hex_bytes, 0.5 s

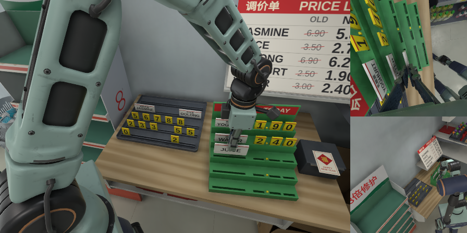R 162 502 392, 0 100 1, -14 1 -99, 5. Base. Camera 658, -4 68 73, 100 5 0

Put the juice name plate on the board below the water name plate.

80A7EA892800800800FFE800800800
